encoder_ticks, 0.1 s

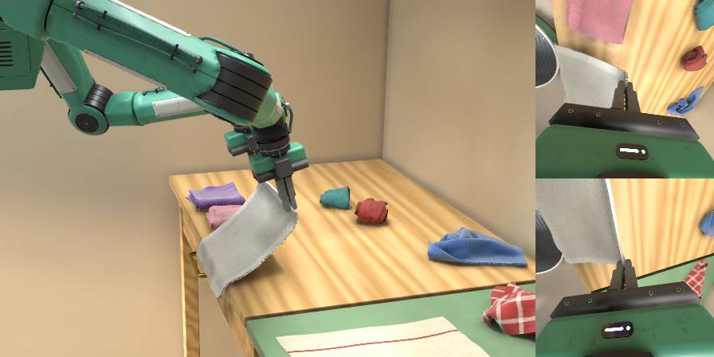R joints 65 19 -97 83 52 -70 -16, 615 -37 302, 25 -1 -97, 97 0 25, 3. L joints 24 19 -33 92 21 -89 122, 611 178 302, 26 -1 -96, 96 0 26, 3. Torso joints 884. Base. Camera 153 -1532 846, 25 92 -30, 96 -27 0
2786,2259,947,2996,2641,1257,1872,3,2318,2261,1675,3100,2283,1034,3433,3,884,0,0,2048

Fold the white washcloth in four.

2788,2231,946,2913,2680,1279,1816,5,2352,2239,1674,3022,2288,1054,3410,4,884,0,0,2048
